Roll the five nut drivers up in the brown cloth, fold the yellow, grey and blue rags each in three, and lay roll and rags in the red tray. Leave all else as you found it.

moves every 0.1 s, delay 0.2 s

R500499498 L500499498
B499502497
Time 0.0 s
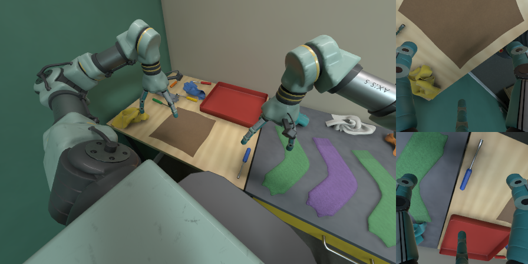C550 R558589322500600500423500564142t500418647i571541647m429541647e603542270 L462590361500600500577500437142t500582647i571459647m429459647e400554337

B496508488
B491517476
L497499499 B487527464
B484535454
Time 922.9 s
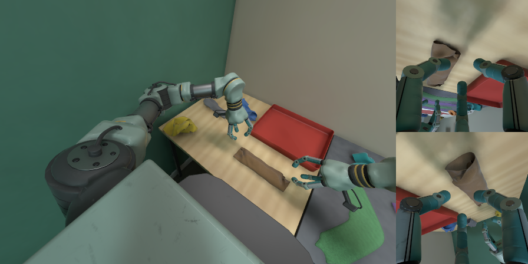C551 R597622299465586537411457516044t500470647i526515647m474515647e630587209 L549622348529594483487521597043t500530647i525485646m474485647e462578354

R493485501502494493500 L494492505514514511500
R492486501502493493500 L495494504513514512500
R492486501503493493500 L495495505513514512500
R493486500502493493500 L495495504513514512500
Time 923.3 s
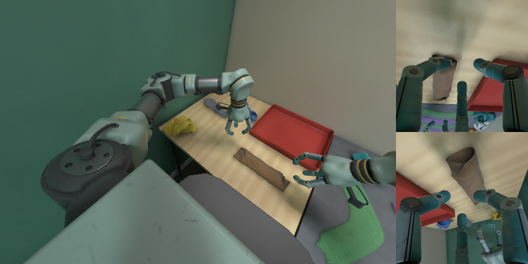C551 R595617299470588537407465508044t500470647i526515647m474515647e631583211 L547619351516599497504502600043t500530647i525485646m474485647e466569356

R492485500502494493500 L494494505513514512500
R492485501502494493500 L495494504513514512500
R492486501503494493500 L495495504513515511500
R493486501503493493500 L495495504513515511500
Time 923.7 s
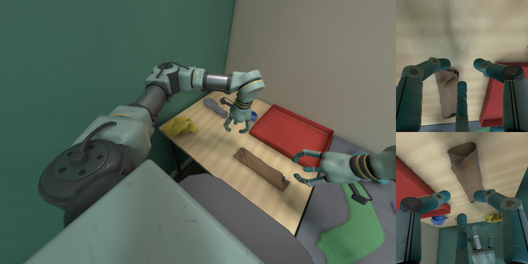C551 R593612300475589537404474499044t500470647i526515647m474515647e632579214 L545618354502599511522488597043t500530647i525485646m474485647e473560357

R492486500502493493500 L494495504513514512500
R492486501502493493500 L494495504513514512500
R492487501502494493500 L494495504513514512500
R492486501502494493500 L494495504513514511500
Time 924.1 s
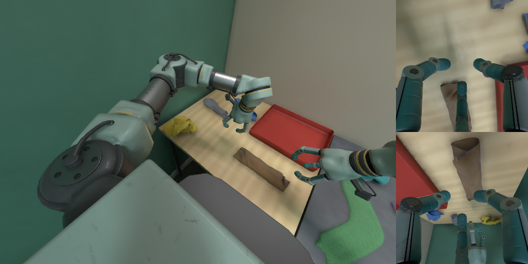C551 R591607300480590538402482490044t500470647i526515647m474515647e632575217 L543617356491596528541478588043t500530647i525485646m474485647e479553357

R493486500502494493500 L494495504513514511500e518479494
R493487500502494494500 L495496503511513510500e519479493
R494489500502494495500 L495496503510511509500e517480493
R495491500502496496500 L496497502507508507500e512488495
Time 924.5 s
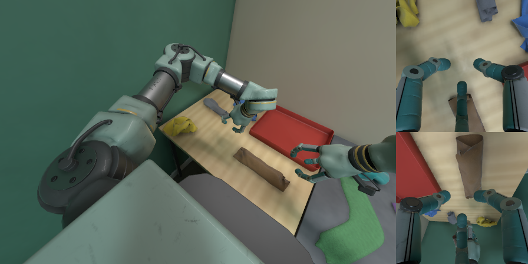C551 R588603301485591539402491482044t500470647i526515647m474515647e632570220 L540615358485588545560472575043t500530647i525485646m474485647e485545355

R496494500 L497498501505506505500
R497496500500499499500
L499498500
hold
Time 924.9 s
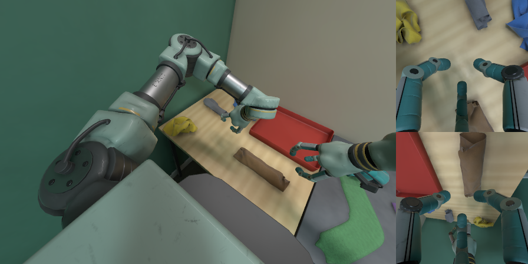C551 R587600301487590541403496478044t500470647i526515647m474515647e633568222 L539614359482582554569472566043t500530647i525485646m474485647e489540353

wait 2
B500500501
B501500510
B501500525
B502501543
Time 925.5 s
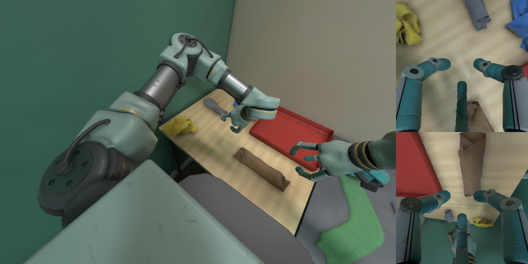C551 R587600301487591540403496477044t500470647i526515647m474515647e633567222 L539614360482582554570472566043t500530647i525485646m474485647e490539353

B503501557
B504501566
B504501569
B504501565
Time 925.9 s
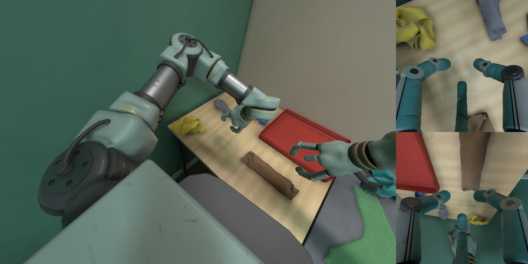C550 R582597305486591540403496476044t500470647i526515647m474515647e629564227 L534611363481582554569472567043t500530647i525485646m474485647e484536356

B503501555
B502501540
L499498498501500500500 B501500522
hold
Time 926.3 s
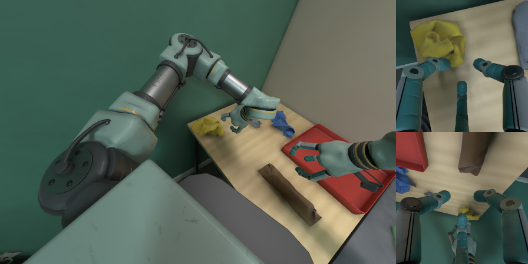C550 R583597306486591540403496476044t500470647i526515647m474515647e629564227 L535611364482582554569472567043t500530647i525485646m474485647e485536357

hold
hold
hold
hold
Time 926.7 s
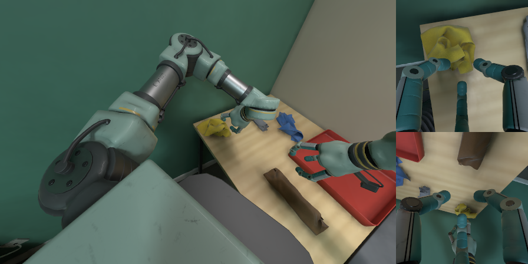C551 R586601301487591540402496478044t500470647i526515647m474515647e630567222 L539614360483582555570471565043t500530647i525485646m474485647e489539354

Lt500498500m501501500
L498502499499503500500t500498499i499501500m502501499
L498506498498506500500t500494498i494503498m507504498
L497512498495510500500t500499500i499500500m501500500
